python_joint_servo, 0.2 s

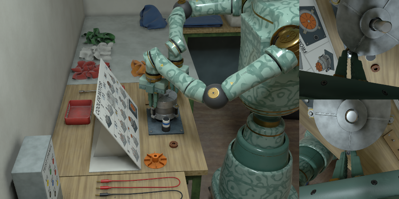R joints 91 17 -101 98 110 -93 48, 435 -30 117, -1 1 -100, 88 -47 -1, 9. L joints 63 11 -53 77 97 -133 -20, 538 77 117, 2 -1 -100, -88 47 -2, 9. Torso joints 328. Base. Camera 633 1358 946, -5 -84 -53, -100 7 -1
right.servo_j([1.590, 0.300, -1.766, 1.714, 1.923, -1.616, 0.838])
right.gripper.move(0.009)
left.servo_j([1.093, 0.185, -0.922, 1.342, 1.689, -2.318, -0.357])
left.gripper.move(0.009)
torso.move(0.328)
base.move(0.000, 0.000, 0.000)

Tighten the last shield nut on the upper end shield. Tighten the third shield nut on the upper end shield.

right.servo_j([1.639, 0.284, -1.825, 1.718, 1.931, -1.553, 1.311])
right.gripper.move(0.007)
left.servo_j([1.084, 0.166, -0.899, 1.327, 1.678, -2.340, -0.843])
left.gripper.move(0.007)
